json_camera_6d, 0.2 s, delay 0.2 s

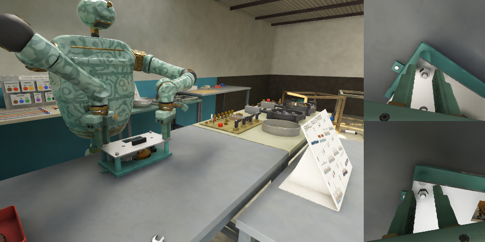R -320 87 812, -1 97 26, 35 -24 91, 25. L -70 66 903, -1 97 26, -38 24 -89, 25. Base. Camera 399, 1 -96 -26
{"right": {"position": [-0.320, 0.087, 0.812], "rotation": [-0.938, -0.097, 0.332, 0.346, -0.240, 0.907], "gripper": 0.025}, "left": {"position": [-0.070, 0.066, 0.903], "rotation": [0.925, 0.108, -0.364, -0.380, 0.238, -0.894], "gripper": 0.025}, "base": [0.000, 0.000, 0.000]}

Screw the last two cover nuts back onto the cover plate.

{"right": {"position": [-0.320, 0.088, 0.812], "rotation": [-0.999, -0.018, 0.030, 0.034, -0.257, 0.966], "gripper": 0.000}, "left": {"position": [-0.070, 0.066, 0.902], "rotation": [0.998, 0.026, -0.066, -0.070, 0.260, -0.963], "gripper": 0.000}, "base": [0.000, 0.000, 0.000]}
